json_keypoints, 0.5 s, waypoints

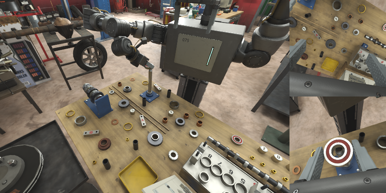R 262 -210 250, -71 25 -65, 34 94 0, 51. L 317 0 486, 0 0 -100, 0 100 0, 110. Base. Camera 853 143 618, -63 -40 -67, -54 84 0
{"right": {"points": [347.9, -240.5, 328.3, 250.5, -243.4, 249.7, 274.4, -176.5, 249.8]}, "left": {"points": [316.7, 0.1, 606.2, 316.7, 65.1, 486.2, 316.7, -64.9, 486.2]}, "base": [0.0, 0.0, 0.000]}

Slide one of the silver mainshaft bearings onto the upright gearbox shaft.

{"right": {"points": [334.8, -236.8, 325.9, 239.2, -234.1, 247.5, 259.5, -177.5, 247.7]}, "left": {"points": [317.0, 0.3, 606.1, 316.9, 65.4, 486.1, 316.9, -64.6, 486.1]}}
